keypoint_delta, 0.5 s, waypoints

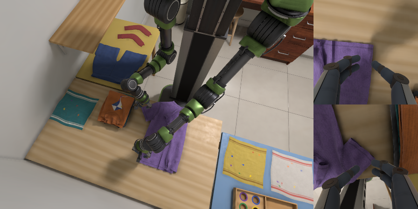R -71 996 428, 4 100 -2, -91 5 41, 26, tips 0 -22 146, 12 21 146, -12 21 147. L -75 992 117, -6 98 -20, -96 0 29, 25, tips 0 22 146, 12 -21 147, -12 -21 147. Base. Camera 1081, 1 91 40, 100 -1 0

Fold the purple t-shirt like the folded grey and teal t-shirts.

R514563497494503504486499507t500500500i500500500m500500500 L497569492500502511508501508t500500500i500499500m500500501 B500500500
